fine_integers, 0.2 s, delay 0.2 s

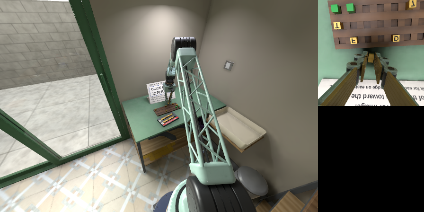R 899 -387 27, 0 0 -100, 21 98 0, 19. Base. Camera 56 171 804, 68 -35 -64, -46 -89 0
89914,-38720,2743,-3330,-31212,5,1885,0,0,0

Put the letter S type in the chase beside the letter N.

89912,-38723,2754,-3334,-31225,11,0,-9,3,2
